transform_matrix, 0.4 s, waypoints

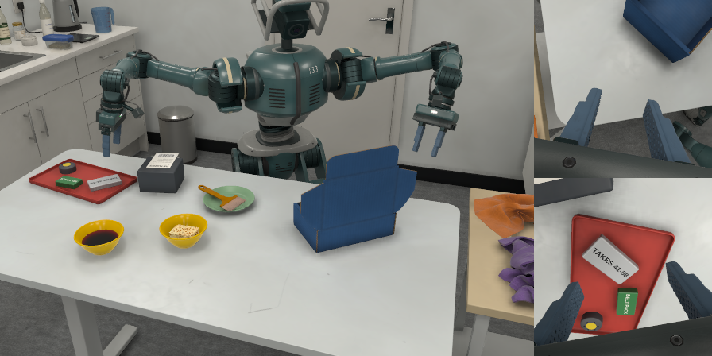R 155 -601 156, -6 -17 -98, 95 -32 0, 86. L 513 261 183, 26 -37 -89, -82 -58 1, 45. Base. Camera 1720 -516 811, -86 22 -46, 26 97 -2
right matrix: 0.319 0.946 -0.057 0.155 0.931 -0.324 -0.169 -0.601 -0.179 0.001 -0.984 0.156; gripper: 0.086
left matrix: 0.517 -0.817 0.257 0.513 -0.726 -0.577 -0.374 0.261 0.453 0.007 -0.891 0.183; gripper: 0.045
base: 0.000 0.000 0.000

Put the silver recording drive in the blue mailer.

right matrix: -0.128 0.991 0.025 0.110 0.976 0.131 -0.177 -0.610 -0.179 0.001 -0.984 0.123; gripper: 0.080
